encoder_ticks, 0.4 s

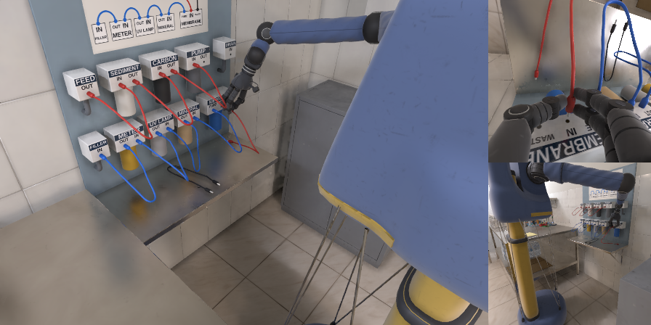R joints 72 45 -83 86 -60 -4 31, 892 -231 988, 21 35 -91, -14 93 33, 7, tips 0 -14 176, 15 14 178, -15 16 178. Torso joints 896. Base. Camera -124 678 1644, 58 -58 -57, -69 -73 4
2866,2562,1105,3032,1363,2004,2398,7,0,-14,176,15,14,178,-15,16,178,896,0,0,2048

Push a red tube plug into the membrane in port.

2868,2553,1105,3012,1365,2010,2380,0,0,0,170,15,3,174,-15,5,174,896,0,0,2048
